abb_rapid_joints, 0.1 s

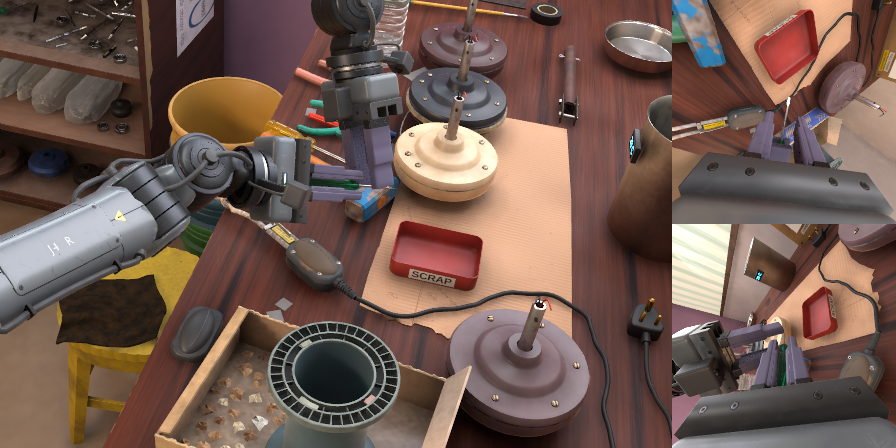R joints 53 31 -94 105 16 -36 -66, 534 67 142, 72 60 -34, 15 -62 -77, 13. L joints 75 43 -88 100 -50 -12 10, 557 96 139, 33 -44 -83, 68 -50 54, 30. Torso joints 488. Camera 642 -720 782, -11 74 -66, 97 23 9
T_ROB_R: MoveAbsJ [53.4,31.1,-94.4,105.2,15.8,-35.6,-65.6], vmax, fine, tool0;
T_ROB_R: g_MoveTo 12.6;
T_ROB_L: MoveAbsJ [75.0,43.0,-87.9,100.4,-49.6,-12.0,9.8], vmax, fine, tool0;
T_ROB_L: g_MoveTo 29.8;
Set_torso [487.7];

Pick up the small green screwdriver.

T_ROB_R: g_MoveTo 0.3;
T_ROB_L: MoveAbsJ [76.5,45.6,-86.6,103.8,-51.9,-11.3,11.5], vmax, fine, tool0;
